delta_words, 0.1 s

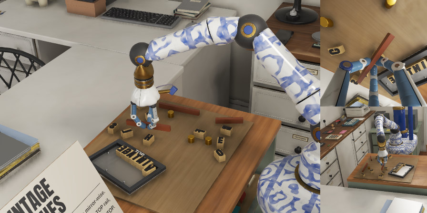R -83 914 1322, 1 100 0, -37 0 -93, 11, tips 0 -16 146, 10 6 146, -10 6 147. Base. Camera 988, -2 54 84, 100 5 0

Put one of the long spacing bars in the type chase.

R left 27 near 55 cw 7 close 11t500509496i499495499m500495499 B500500500
